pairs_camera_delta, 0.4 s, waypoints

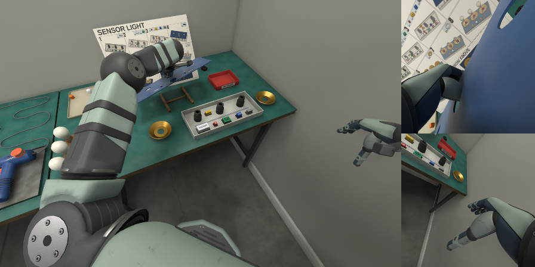R 391 31 413, 0 58 81, 15 -80 58, 81, tips 13 -10 103, 18 89 104, 3 90 105, -11 90 102. L -151 -254 766, 0 58 82, 47 72 -51, 0, tips 13 -43 98, 19 -43 102, 4 -34 97, -8 -36 47. Base. Head 22 54. Camera 546, 0 -58 -81

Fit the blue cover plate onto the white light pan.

R: position x=+0 y=+0 z=+0 rotation rx=+0.1 ry=+0.0 rz=+0.0 | L: position x=+78 y=+6 z=-46 rotation rx=-0.2 ry=+1.1 rz=+1.0 thumb thumb_x=+2 thumb_y=-26 thumb_z=-18 index index_x=-6 index_y=+26 index_z=-18 middle middle_x=-1 middle_y=+10 middle_z=-7 ring ring_x=+0 ring_y=+0 ring_z=+0
